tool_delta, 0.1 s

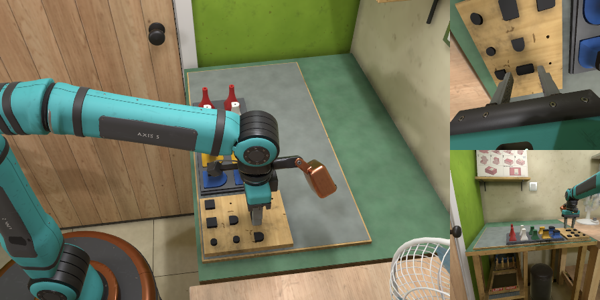R 38 763 564, 0 100 0, -11 0 99, 47. Base. Camera 823, -3 71 70, 100 4 0

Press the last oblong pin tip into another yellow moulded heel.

R500500512500500500500 B500500500
